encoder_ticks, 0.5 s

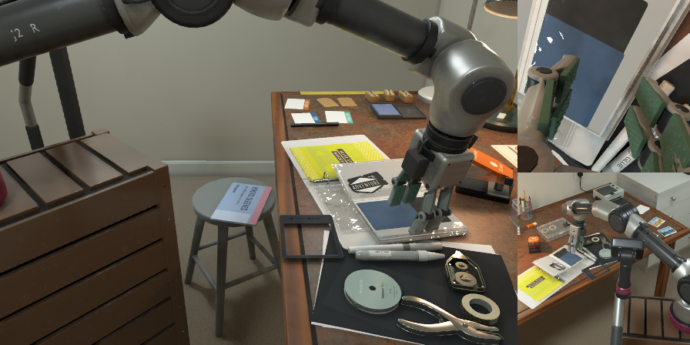R joints -51 67 45 15 70 -17, 743 500 51, -21 12 -97, 87 -44 -24, 56. Camera 979 -101 440, -63 62 -47, 70 71 -1
1469,2815,2561,2214,2850,1850,56

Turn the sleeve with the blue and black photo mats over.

1469,2831,2558,2214,2839,1847,56
